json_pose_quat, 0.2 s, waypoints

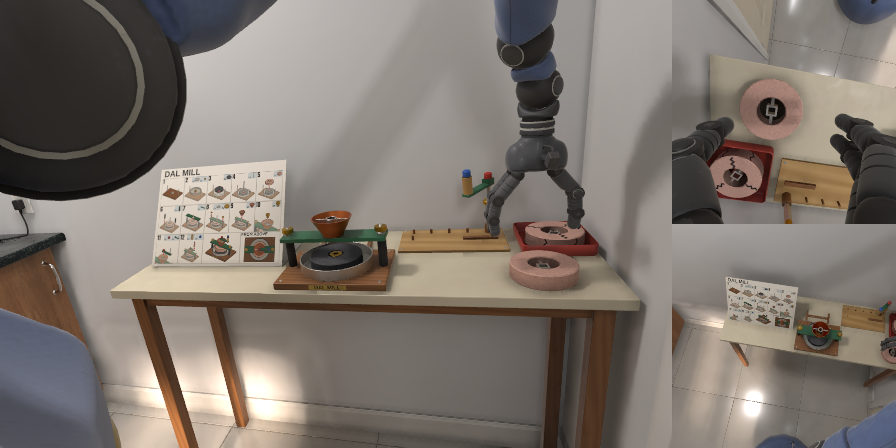R 221 -970 129, 0 1 -100, 64 77 0, 132, tips 0 -78 176, 15 77 178, -15 76 178. Base. Camera -239 -252 428, 83 -46 -32, -52 -85 -12
{"arm": {"position": [0.221, -0.970, 0.129], "rotation": [0.002, -0.338, -0.941, -0.003], "gripper": 0.132, "thumb": [0.000, -0.078, 0.176], "index": [0.015, 0.077, 0.178], "middle": [-0.015, 0.076, 0.178]}, "base": [0.000, 0.000, 0.000]}

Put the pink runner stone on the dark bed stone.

{"arm": {"position": [0.215, -0.979, 0.109], "rotation": [0.000, -0.336, -0.942, -0.004], "gripper": 0.147, "thumb": [0.000, -0.087, 0.177], "index": [0.015, 0.087, 0.178], "middle": [-0.015, 0.086, 0.178]}, "base": [0.000, 0.000, 0.001]}
